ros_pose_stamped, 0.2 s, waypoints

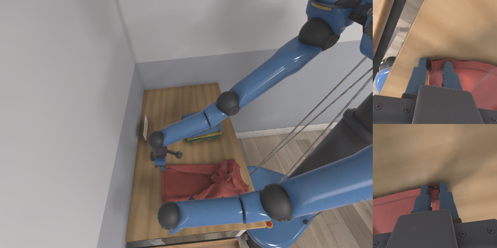R 687 -89 23, 7 0 -100, -9 -100 0, 18. L 649 159 16, 5 -16 -99, 33 -93 17, 29. Base. Camera 563 336 815, -2 -65 -76, -99 11 -6
right_pose: {position: {x: 0.6872, y: -0.0886, z: 0.0226}, orientation: {x: 0.998, y: -0.043, z: 0.034, w: 0.001}}
right_gripper: {position: 0.0178}
left_pose: {position: {x: 0.6486, y: 0.1591, z: 0.0159}, orientation: {x: 0.982, y: 0.170, z: 0.014, w: 0.082}}
left_gripper: {position: 0.0286}
base: {forward: 0.0000, left: 0.0000, turn_left: 0.000}

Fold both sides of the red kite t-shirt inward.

right_pose: {position: {x: 0.6874, y: -0.0885, z: 0.0212}, orientation: {x: 0.998, y: -0.043, z: 0.033, w: 0.001}}
right_gripper: {position: 0.0148}
left_pose: {position: {x: 0.6489, y: 0.1572, z: 0.0135}, orientation: {x: 0.982, y: 0.170, z: 0.013, w: 0.086}}
left_gripper: {position: 0.0206}
base: {forward: 0.0000, left: -0.0001, turn_left: 0.000}
